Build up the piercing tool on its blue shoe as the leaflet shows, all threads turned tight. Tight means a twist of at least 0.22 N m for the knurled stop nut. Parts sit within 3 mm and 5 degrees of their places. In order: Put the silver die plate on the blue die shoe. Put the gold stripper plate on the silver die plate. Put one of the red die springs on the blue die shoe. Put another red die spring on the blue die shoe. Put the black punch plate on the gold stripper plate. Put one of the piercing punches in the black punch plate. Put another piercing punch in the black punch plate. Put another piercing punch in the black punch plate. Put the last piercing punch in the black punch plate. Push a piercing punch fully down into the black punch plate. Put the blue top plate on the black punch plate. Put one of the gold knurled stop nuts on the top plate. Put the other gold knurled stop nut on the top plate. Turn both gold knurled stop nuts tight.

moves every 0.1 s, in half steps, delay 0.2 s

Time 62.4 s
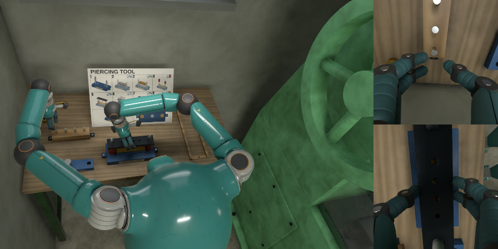C550 R485779439530595505523498403044t500469645i512530647m488530646e541711445 L396777448500600500525500403023t500520646i512481647m488481647e410719375

hold
R502500499t500518495i500485496m500485496 L502512499
R500498500t500506499i500495499m500495499 L504526498500502500500
Rt500499500i500501500m500501500 L504538498
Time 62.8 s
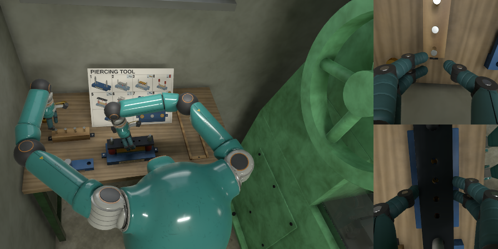C550 R485779439530595505523498403044t500469645i512530646m488530646e540711445 L396777448500600500525500403023t500520646i512481647m488481647e410719375

R500494500t500498500i500502500m500502500 L502542499
R500480500t500497500i500503500m500503500 L500536500
R501464502t500496500i500504500m500504500 L500526500
R505448506503500505500t500494500i500506500m500506500 L500514500
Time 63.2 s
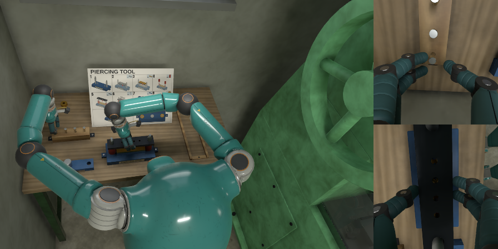C550 R485778439530595505523498403049t500467645i512533647m488532646e541711445 L397786448500600500524500403023t500520646i512481647m488480647e410723375

R513438516505498509500
R530442541508498516500i500503500m500503500e560454530
R546454564509498522500e588460541
R557466577509498522500e601472541
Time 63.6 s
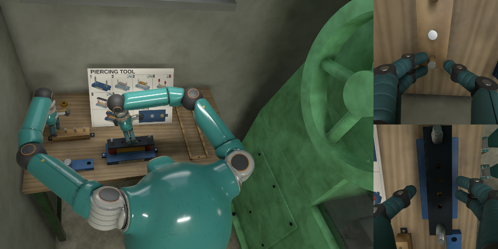C550 R486767442525597508524502403059t500461645i512538647m488538646e544705447 L397789448500600500524500403023t500520646i512481647m488480647e410725375

R557468581511498521500
R557470581511498521500
R557470581509498522500
R558468583508498521500
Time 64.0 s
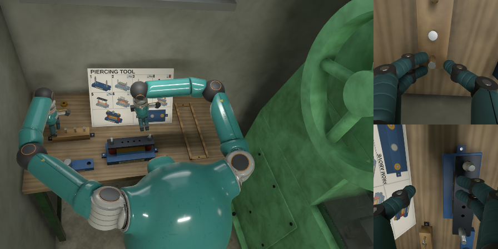C550 R498759459508598516524514404060t500461645i512538647m488538646e565698455 L397789448500600500524500403023t500520646i512481647m488480647e410725375

R558470583510498520500
R553474579511498521500
R548486568509496522500
R532504546509498518500e563506495
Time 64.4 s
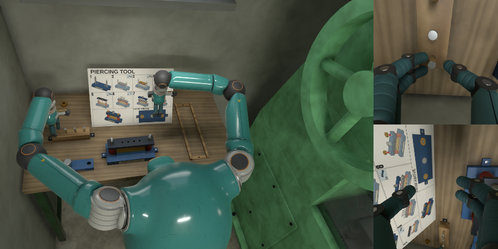C550 R510753477492597523523525406060t500461645i512538647m488538646e587697458 L397789448500600500524500403023t500520646i512481647m488480647e410725375

R516520519505500511500
R504516504
R500506500
hold
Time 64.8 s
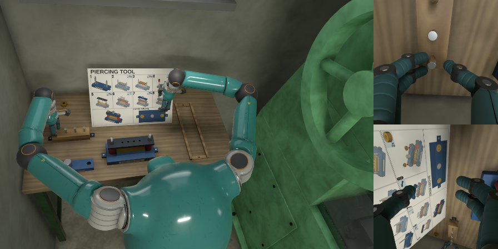C550 R516754485481594528521532407060t500461645i512538647m488538646e601699457 L397789448500600500524500403023t500520646i512481647m488480647e410725375

hold
L501500502t500496500i500505500m500505500
L502500504498500501500t500495500
Lt500495500i500505500m500505500
Lt500495500i500506500m500506500
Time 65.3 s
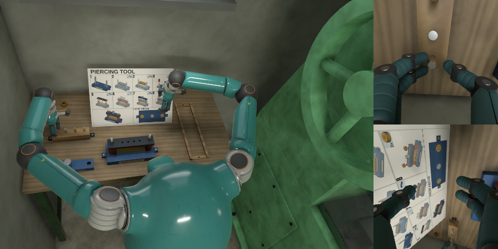C550 R516754485481594528520532407060t500461645i512538647m488538646e601699457 L397789448500600500524500403019t500519646i512482647m488482647e410725375

Lt500495500i500505500m500505500
Lt500495500i500506500m500506500
Lt500495500i500506500m500506500
Lt500495500i500506500m500506500
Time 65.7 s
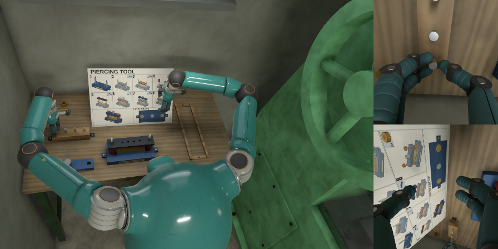C550 R516754485481594528520532407060t500461645i512538647m488538646e601699457 L397788448500600499524499403007t500513646i512489647m488488647e411725376

Lt500498499i500502499m500502499
Lt500495498i500503498m500503498
Lt500495497
Lt500494497i500505498m500505498
L500498500t500495498
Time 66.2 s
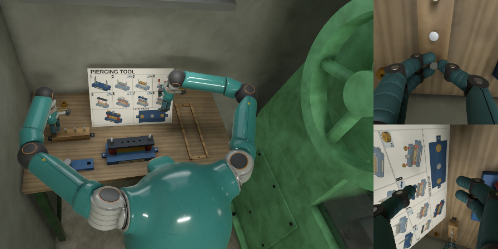C550 R516754485481594528520532407060t500461645i512538647m488538646e601699457 L397788449500600499524499403002t500510646i512492647m488491647e411725376

L500486500
L500470500
L500460500
L502454499
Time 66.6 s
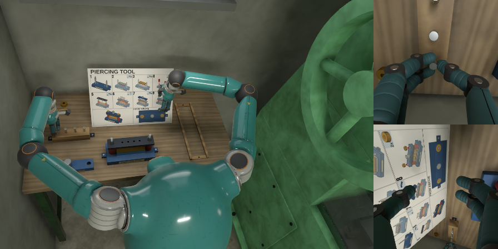C550 R516754485481594528520532407060t500461645i512538647m488538646e601699457 L397787448500600499524499403000t500510645i512492647m488492647e411724376

L506444499
L516436496
L544438494e494466487
L573444490
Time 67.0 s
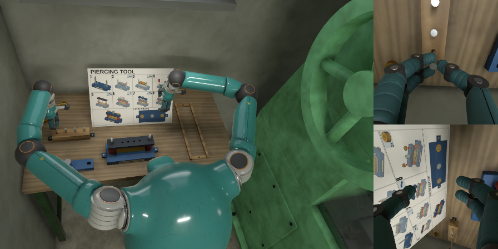C550 R516754485481594528520532407060t500461645i512538647m488538646e601699457 L397777449500600500524500403000t500510645i512492647m488492647e410720375

L594458486
L602474484
L605480485
L605480485
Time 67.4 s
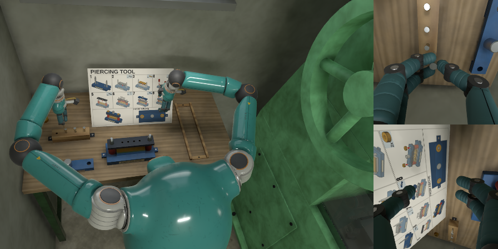C550 R516754485481594528520532407060t500461645i512538647m488538646e601699457 L412765447499600500524500403000t500510645i512492647m488492647e408714373

L605480485e509488513
L605480485
L605480485
L605482485
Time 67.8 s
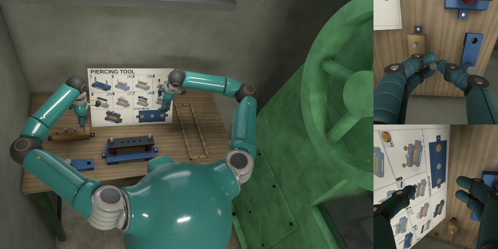C550 R516754485481594528520532407060t500461645i512538647m488538646e601699457 L434761443499600500524500403000t500510645i512492647m488492647e409712374

L605482485
L603484486
L594494486
L580510489
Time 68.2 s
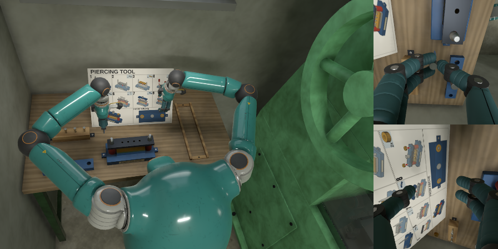C550 R516754485481594528520532407060t500461645i512538647m488538646e601699457 L457757440499600500524500403000t500510645i512492647m488492647e414711381

L548524494
L517530498
L500522500
L497508499
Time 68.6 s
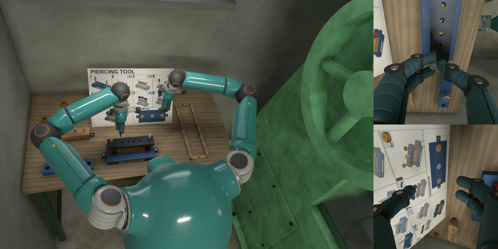C550 R516754485481594528520532407060t500461645i512538647m488538646e601699457 L474758438499600500524501403000t500510645i512492647m488492647e420712388

hold
L500500500
L500500500
L501504493
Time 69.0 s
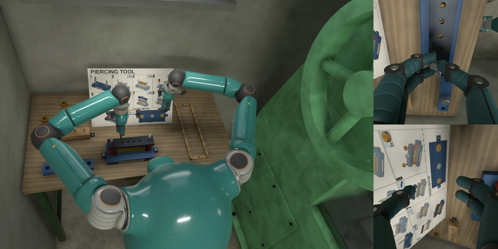C550 R516754485481594528520532407060t500461645i512538647m488538646e601699457 L474761438499600500524500403000t500510645i512492647m488492647e420713388

L503506487502500499500
L502506486
L500506487502500499500
L501510493e495498494
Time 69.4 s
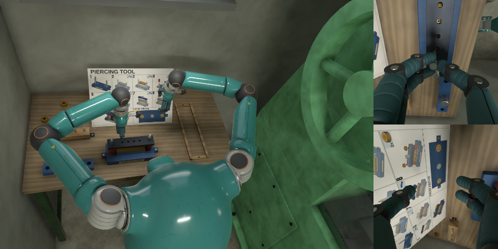C550 R516754485481594528520532407060t500461645i512538647m488538646e601699457 L474762436500600501524501403000t500510645i512492647m488492647e419714387

L501514497
L500516500
L500518500
L500524500
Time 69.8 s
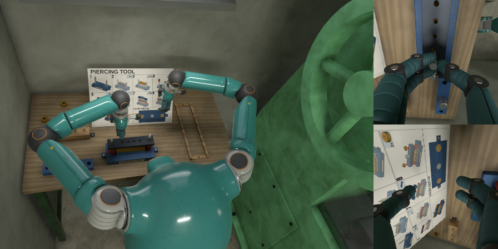C550 R516754485481594528520532407060t500461645i512538647m488538646e601699457 L474764435500600502524502403000t500510645i512493647m488492647e418714386

L500530500
L498534501
L501530502
L502526499
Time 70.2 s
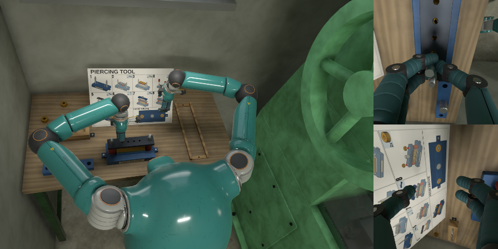C550 R516754485481594528521532407060t500461645i512538647m488538646e601700457 L474770435500600501524501403000t500506644i512496645m488495646e418717386

L500522500
L498518501
L500514500
L500508500
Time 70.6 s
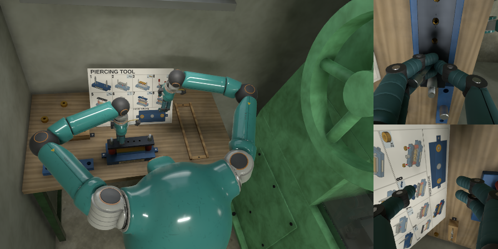C550 R516754485481594528520532407060t500461645i512538647m488538646e601699457 L474775435500600501524501403000t500506644i512496645m488495645e418720386

hold
hold
L503500501
L504500504
L504500504
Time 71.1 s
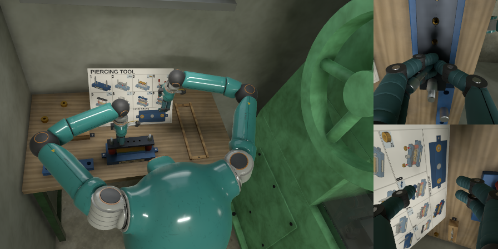C550 R516754485481594528520532407060t500461645i512538647m488538646e601699457 L474776435500600501524501403000t500506644i512496645m488495645e418721386

L504500504
hold
hold
hold
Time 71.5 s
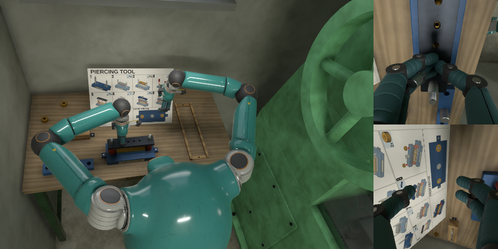C550 R516754485481594528520532407060t500461645i512538647m488538646e601699457 L475776436500600501524501403000t500506644i512496645m488495645e419721387

L502500499504500500500
L501500497507500501500
L500498496508500503500
L500498496511500504500
L502500495513500503500
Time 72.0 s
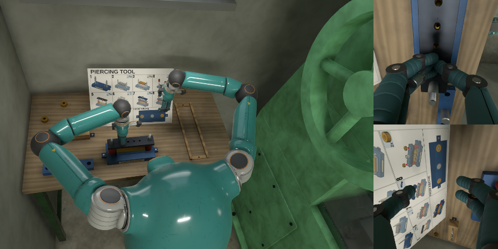C550 R516754485481594528520532407060t500461645i512538647m488538646e601699457 L476776436500600504524504403000t500506644i512496645m488496645e418721386

L502502495513500503500
L502500495513500503500
L502500495513500503500
L500500496511500504500
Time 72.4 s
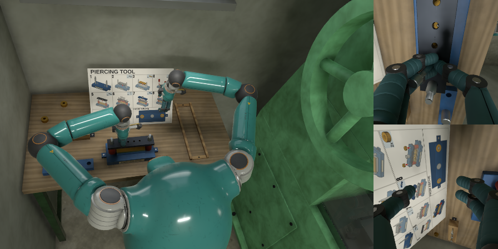C550 R516754485481594528520532407060t500461645i512538647m488538646e601699457 L476776435498599513523513404000t500506644i512496645m488496645e416721384

L501500497508500503500
L501500497507500501500
L501500497505500502500
hold
